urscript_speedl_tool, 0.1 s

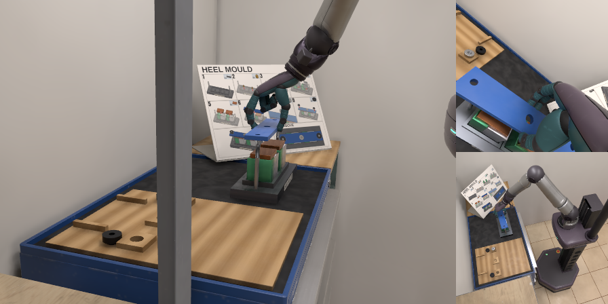R 103 203 1065, 0 100 -1, -96 0 27, 46, tips 15 18 124, 24 79 125, 6 79 125, -10 43 56, -22 42 51. Base. Camera 357, 1 25 97, 100 -3 0

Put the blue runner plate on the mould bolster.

speedl(in_tool([-0.005, -0.002, -0.002, 0.00, 0.00, 0.00]), a=5)
rq_move(171)
set_thumb([0.000, 0.000, 0.000])
set_index([0.000, 0.000, 0.000])
set_middle([0.000, 0.000, 0.000])
set_ring([0.000, 0.000, 0.000])
set_little([0.000, 0.000, 0.000])
set_base([0.000, 0.000, 0.00])
